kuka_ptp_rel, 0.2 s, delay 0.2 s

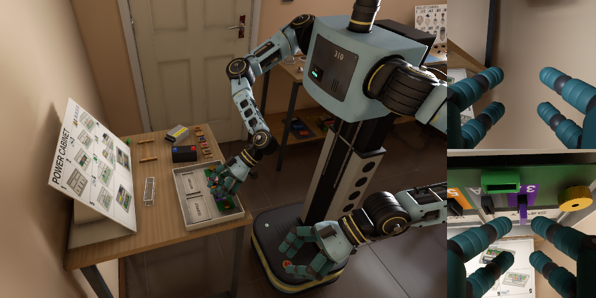R joints 63 3 -104 87 13 -76 14, 501 81 61, 74 7 -67, -3 100 7, 16, tips 18 -16 131, 19 16 131, -19 15 131, -19 -15 130. L joints 102 117 -128 127 57 -23 -76, 423 411 151, 76 -13 -64, 17 98 0, 30, tips 19 23 131, 19 -23 131, -19 -24 131, -19 23 131. Torso joints 767. Base. Camera 678 656 733, -25 -73 -64, -95 31 2

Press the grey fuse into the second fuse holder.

R: PTP_REL {A1 2.01, A2 9.84, A3 -1.29, A4 10.47, A5 -0.68, A6 -1.37, A7 0.47}
R: GRIP(15.1)
L: PTP_REL {A1 0.01, A2 0.06, A3 0.07, A4 0.13, A5 -0.07, A6 -0.12, A7 0.07}
